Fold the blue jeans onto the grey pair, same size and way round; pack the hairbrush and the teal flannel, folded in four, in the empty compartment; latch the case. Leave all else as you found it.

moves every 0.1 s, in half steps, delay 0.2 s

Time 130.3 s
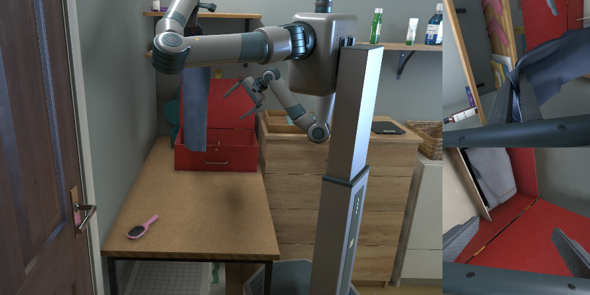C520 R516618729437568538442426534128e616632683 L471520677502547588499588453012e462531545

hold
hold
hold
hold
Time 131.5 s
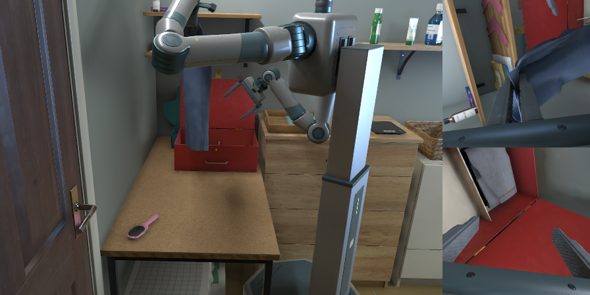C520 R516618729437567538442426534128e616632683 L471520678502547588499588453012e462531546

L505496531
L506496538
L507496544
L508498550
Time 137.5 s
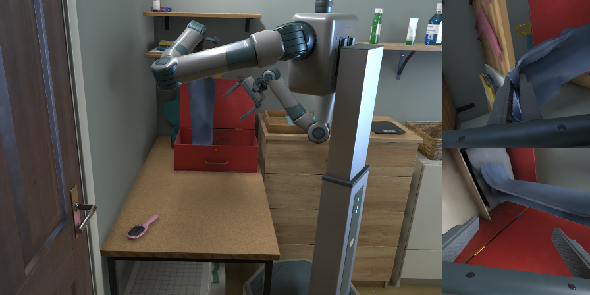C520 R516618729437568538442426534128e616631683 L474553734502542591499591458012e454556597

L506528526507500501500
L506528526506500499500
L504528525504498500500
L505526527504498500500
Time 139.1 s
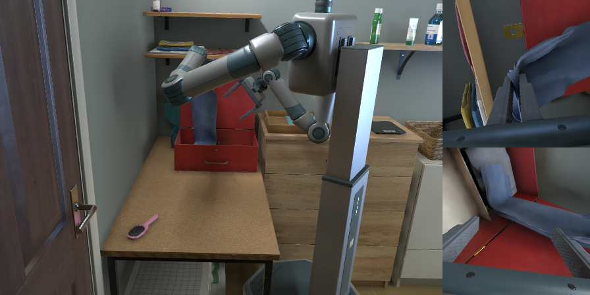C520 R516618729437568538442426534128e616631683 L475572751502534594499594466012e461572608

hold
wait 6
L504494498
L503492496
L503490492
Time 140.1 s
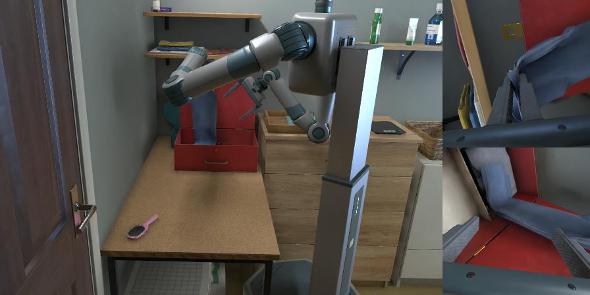C520 R516618729437568538442426534128e616631683 L475573752502534594499594466012e461572608

L504486489
L503482485
L503478480
L502474477498500501500
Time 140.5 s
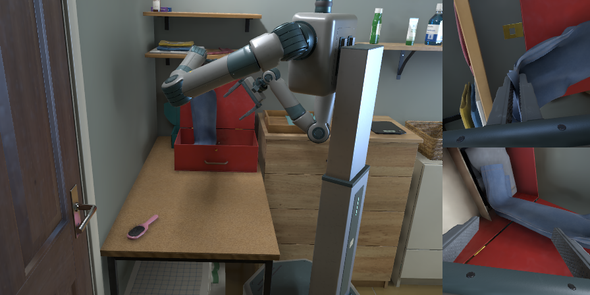C520 R516618729437568538442426534128e616631683 L475571751502534594499594466012e461571607

L502470472
L502466470
L503464467497500499500
L502462465
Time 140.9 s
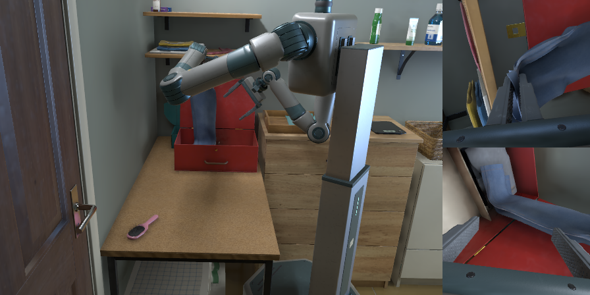C520 R516618729437567538442426534128e616631683 L475567747502535594499594465012e459568603

L502460465
L503462467498502501500
L502460468
L503460467496502500500
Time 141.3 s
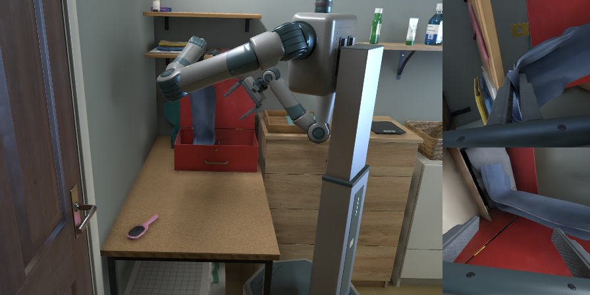C520 R516618729437567538442426534128e616631683 L475561741502536593499593464012e457563599

L503460467496500500500
L503458467496500500500
L505456466496500500500
L502456465494500501500
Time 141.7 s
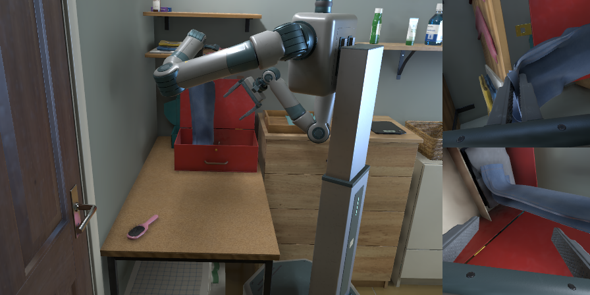C520 R516618729437568538442426534128e616631683 L474555735502538592499592462012e455558595

L503456467494500501500
L503458467494500501500
L503460467494500501500
L504464469494500501500
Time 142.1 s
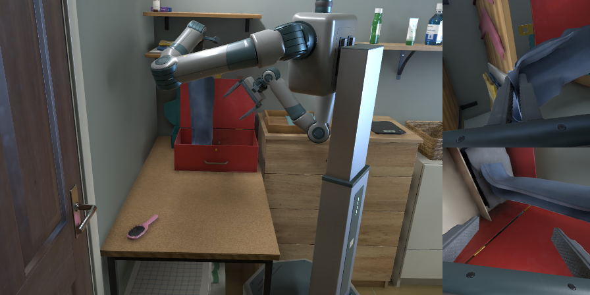C520 R516618729437567538442426534128e616631683 L474548729502541591499591459012e453551592

L505470470
L503476471496500500500
L503480471
L503482471496502500500
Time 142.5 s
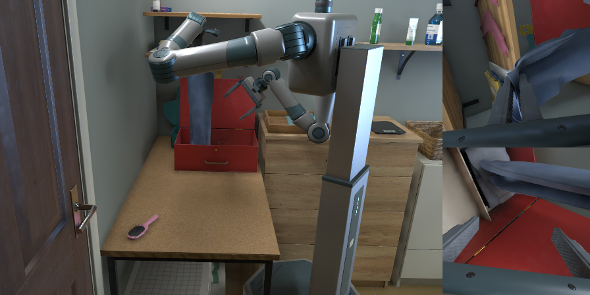C520 R516618729437567538442426534128e616631683 L474543724501544590499590456012e452546589

L504484473
L503484476496500500500
L504488478
L503490480
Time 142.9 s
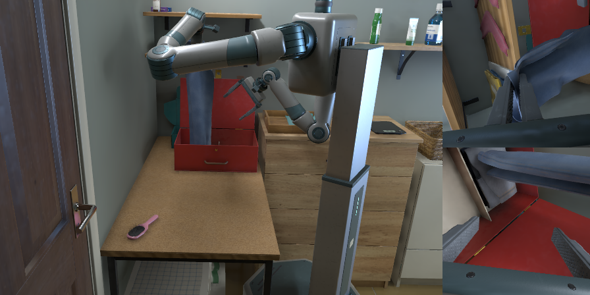C520 R516618729437568538442426534128e616631683 L474540719502546589498589454011e452543585

L504492482
L504494487498500501500
L504494491
L504496494
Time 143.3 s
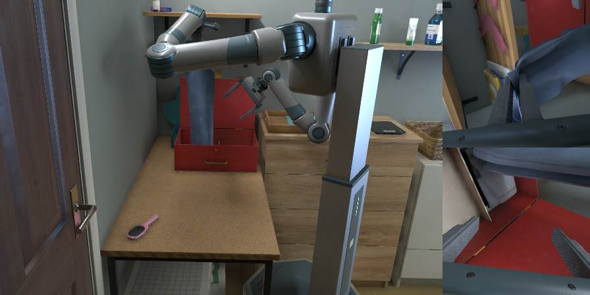C520 R516618729437568538442426534128e616631683 L474539716502548588499588452011e452541582

hold
hold
hold
hold
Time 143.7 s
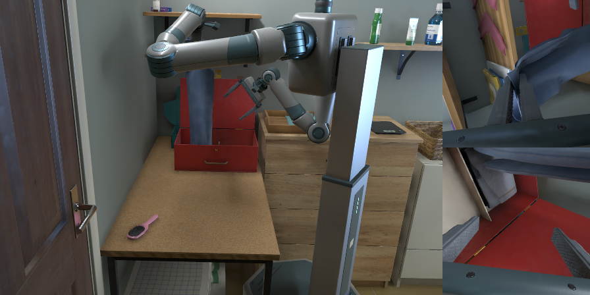C520 R516618729437568538442426534128e616631683 L474539715502548588499588452011e452541582

hold
hold
hold
hold
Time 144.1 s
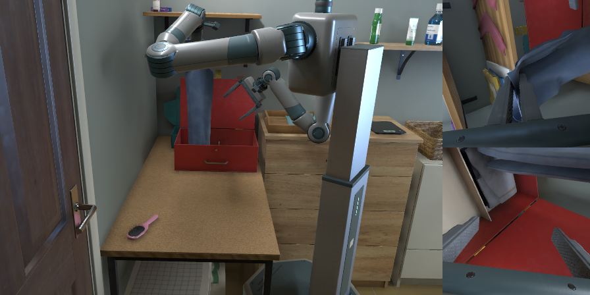C520 R516618729437568538442426534128e616631683 L474539714502548588499588452011e452541582

hold
hold
hold
L505498502
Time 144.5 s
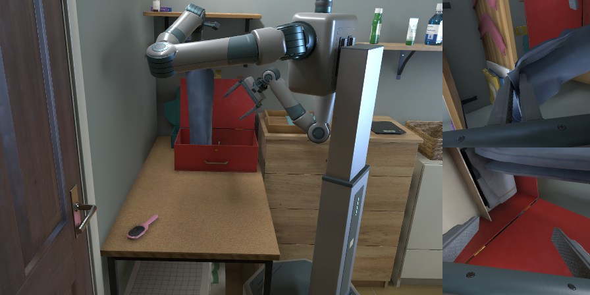C520 R516618729437568538442426534128e616631683 L474539714502548588499588452011e452541582

L505500506
L505504509502500499500
L505508513
L504510516
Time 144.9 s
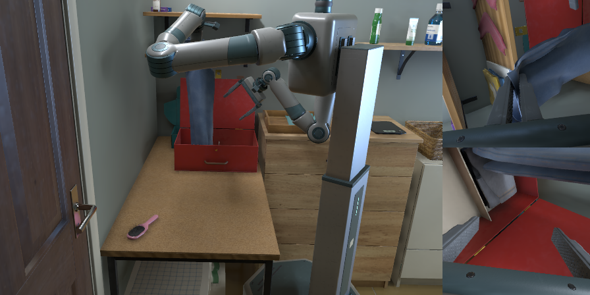C520 R516618729437568538442426534128e616631683 L474539715502548588499588452011e452541582

L505512518503500501500
L506514520
L505518522503500501500
L504518525
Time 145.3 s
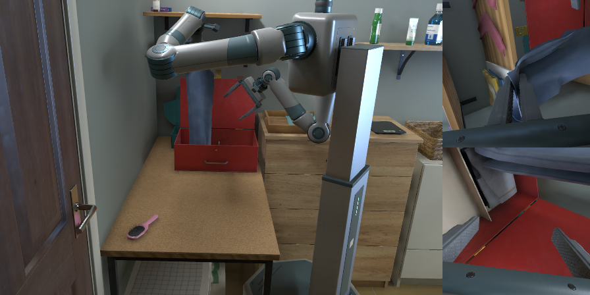C520 R516618729437568538442426534128e616631683 L474541718502547588499588453011e452543584

L504520525
L504520525503500501500
L502522526
L502524526
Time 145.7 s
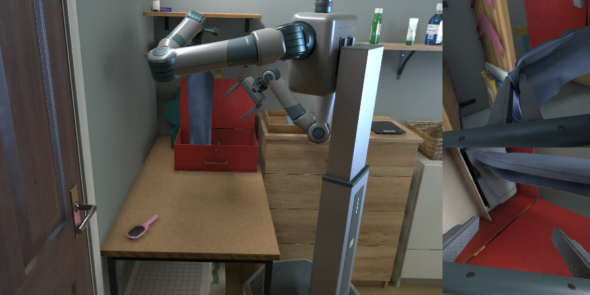C520 R516618729437568538442426534128e616631683 L474545722502547588499588453011e452546587

L502524526502500499500
L502524526
L502526526503500501500
L504528525
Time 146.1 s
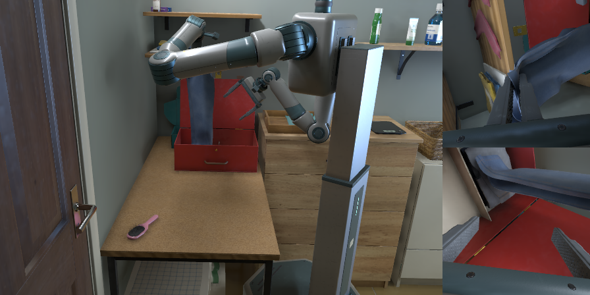C520 R516618729437568538442426534128e616631683 L474549726502546589499589454011e453550591

L504530525504498500500
L504532525
L502534526504500500500
L502534526
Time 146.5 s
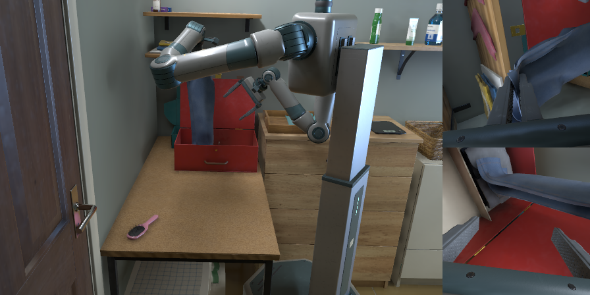C520 R516618729437568538442426534128e616631683 L473555730502544590499590456011e454554593

L502534526503500501500
L503536523503500501500
L503534523
L501534524503500501500
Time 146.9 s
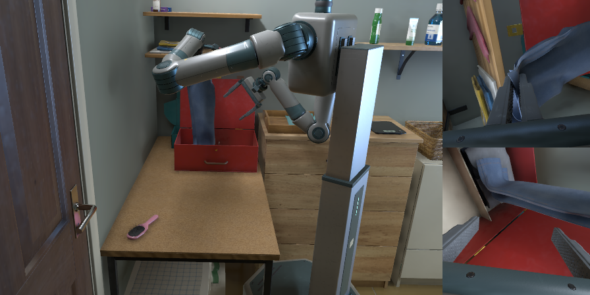C520 R516618729437568538442426534128e616631683 L473561735502543590499590457012e455559596

L502532526
L502532526
L502534526503498501500
L504534525
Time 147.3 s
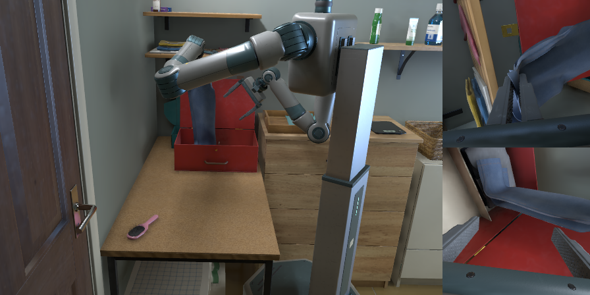C520 R516618729437568538442426534128e616631683 L473567739502542591499591458012e457563599

L502532526
L501532524
L501532524e513526520
L503528523502500499500
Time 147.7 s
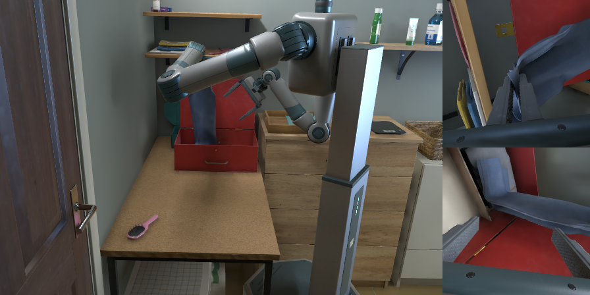C520 R516618729437568538442426534128e616631683 L473573743502541591499591459012e459567602

L503522519
L503518514
L503512510
L504506507
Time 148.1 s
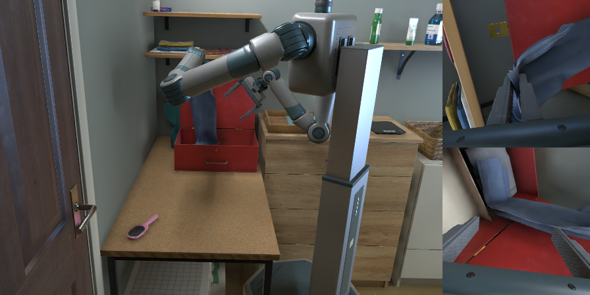C520 R516618729437568538442426534128e616631683 L473578747502541591499591459012e461571604

L502502504
hold
hold
hold
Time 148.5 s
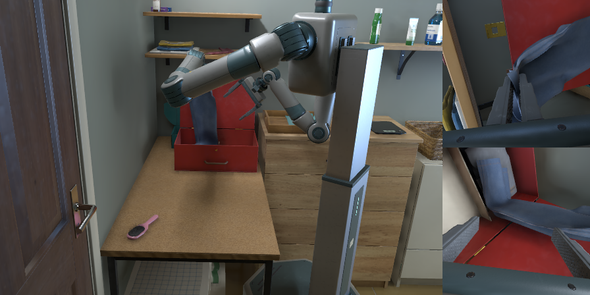C520 R516618729437567538442426534128e616631683 L473580748502541591499591459012e461572605

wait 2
L503498496
L504498494
L504498489498500501500
L503500483496500500500
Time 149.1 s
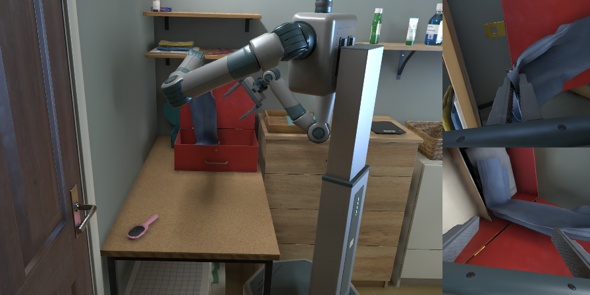C520 R516618729437568538442426534128e616631683 L472580748502541591499591459012e461572605

L502502477492500502500
L502504472491500500500
L502506468489500501500
L502510463488502499500
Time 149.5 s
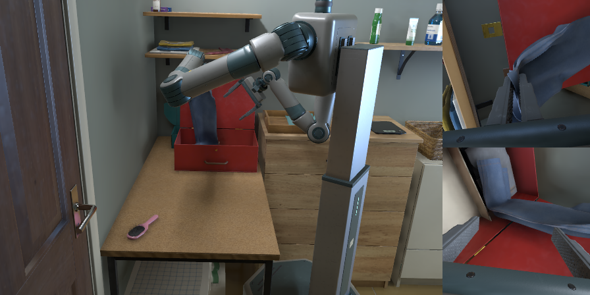C520 R516618729437567538442426534128e616631683 L472581745502544590499590456011e460570603

L501512462487502502500
L503514462487502500500
L502514463487500502500
L502516463488500499500
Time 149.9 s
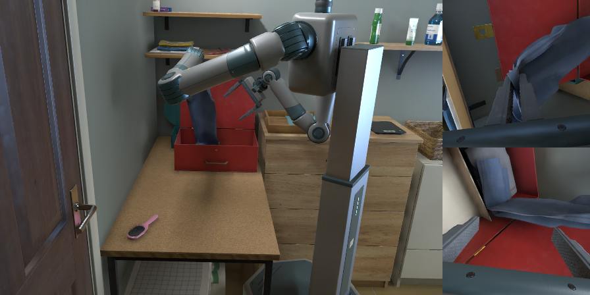C520 R516618729437567538442426534128e616631683 L472583738502550587499587450011e458567598

L502518463488500499500
L502520463487500500500
L502522465487500500500
L502524465487500500500
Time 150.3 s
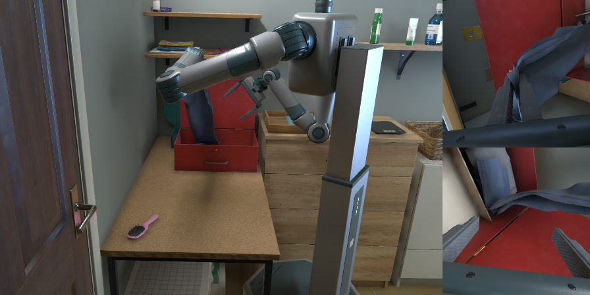C520 R516618729437568538442426534128e616631683 L471586732502556583499583444011e457565595

L502528465487500500500
L503528467487500502500
L502532468487500502500
L502534468487500500500
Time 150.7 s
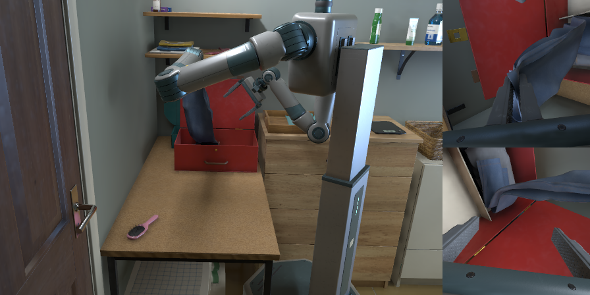C520 R516618729437568538442426534128e616631683 L471591726502562578499578438011e457564591

L502534470488500499500
L502532472488500499500
L502528477491500500500
L502524481492500502500
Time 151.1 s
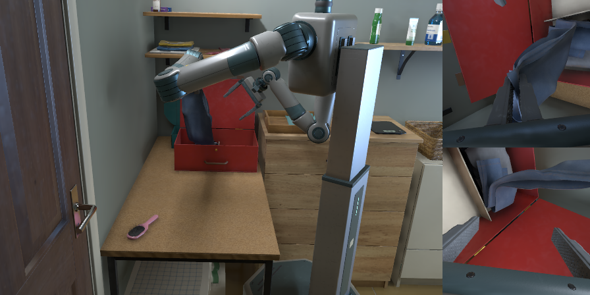C520 R516618729437568538442426534128e616631683 L471597721502568574499574432011e457563589

L503516487494500501500
L504510491
hold
hold
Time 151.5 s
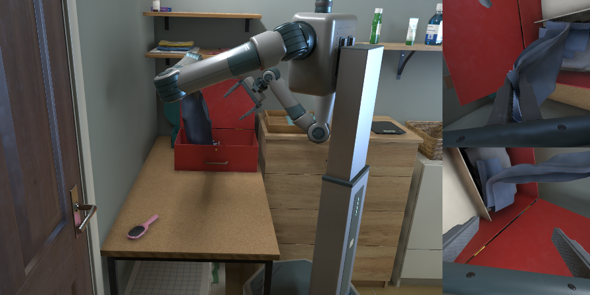C520 R516618729437568538442426534128e616631683 L471601718502570571498571430011e457563588

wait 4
L504500498
L502502495
L502506490498500501500
L501510484496500500500
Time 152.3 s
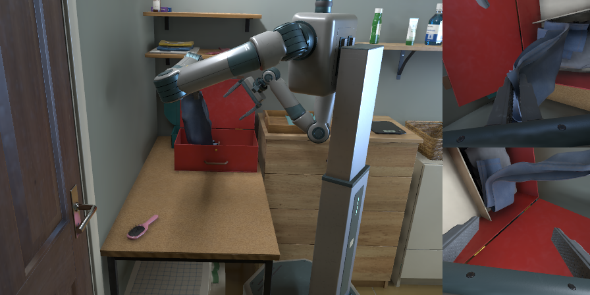C520 R516618729437568538442426534128e616631683 L471602718502571571498571429011e457564587

L503516479494500501500
L503520474491500500500
L503524471491500500500
L502526470491500500500
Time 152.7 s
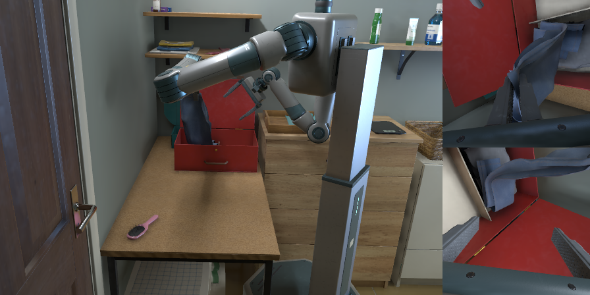C520 R516618729437568538442426534128e616631683 L470604715501572569498569428011e457564585

L502528470491500500500
L501528470489500501500
L502530472489500501500
L501530475489500501500
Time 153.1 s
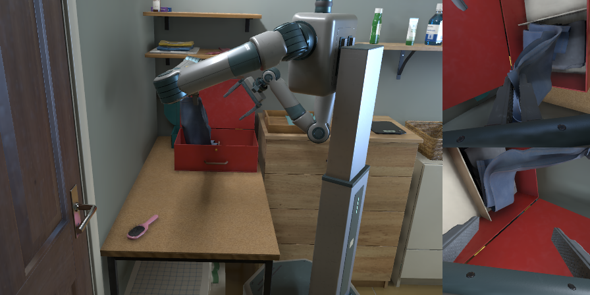C520 R516618729437568538442426534128e616631683 L470609710501576565499565424011e458564582

L502530477489500501500
L503530479487500500500
L503532479487500500500
L503532480487500500500
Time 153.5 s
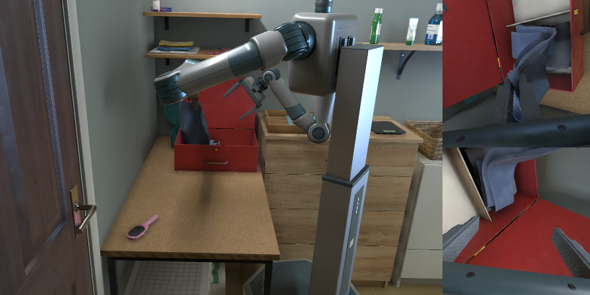C520 R516618729437568538442426534128e616631683 L470614706501580560498560420011e458564582

L502530481487500500500
L502528486487500500500
L502526490487500502500
L503524496487500502500
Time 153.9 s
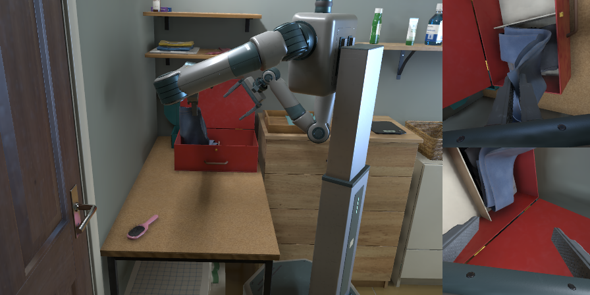C520 R516618729437568538442426534128e616631683 L470620702501584554498554416011e458564583

L505522504487500500500
L504518512487500500500
L504518521485500501500
L503518528485500501500
